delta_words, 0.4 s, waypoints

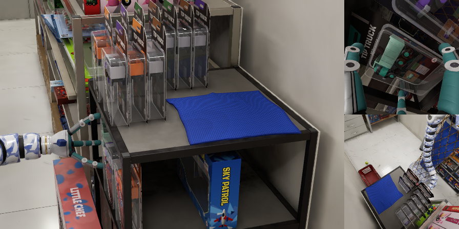R -224 797 1540, 98 0 18, 0 100 0, 142, tips 0 -89 143, 77 44 143, -78 44 143. Camera 1472, 0 41 91, 100 -1 0

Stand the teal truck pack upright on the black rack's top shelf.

R right 22 away 5 ccw 3t500500500i500500500m501500500
